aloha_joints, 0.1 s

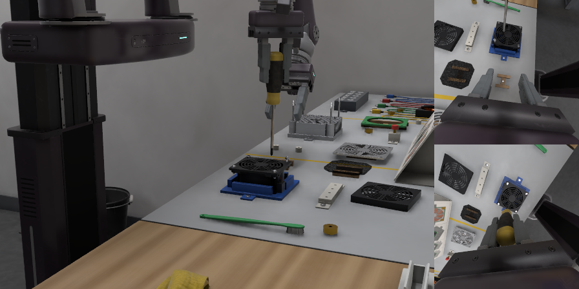R joints -25 21 29 98 0 33 -101, 399 -29 1041, -1 -1 -100, -80 -60 1, 30. L joints 16 32 50 89 66 45 11, 372 128 942, 1 -67 -74, -100 0 -1, 55. Torso joints 827. Base. Camera 731 -1068 1163, -39 89 -23, 92 40 0
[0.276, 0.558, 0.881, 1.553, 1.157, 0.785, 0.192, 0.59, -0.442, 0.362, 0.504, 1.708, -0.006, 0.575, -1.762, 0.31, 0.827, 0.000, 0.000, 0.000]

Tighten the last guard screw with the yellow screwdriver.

[0.277, 0.558, 0.881, 1.553, 1.156, 0.785, 0.192, 0.59, -0.453, 0.390, 0.491, 1.669, -0.002, 0.594, -2.233, 0.00, 0.827, 0.000, 0.000, 0.000]
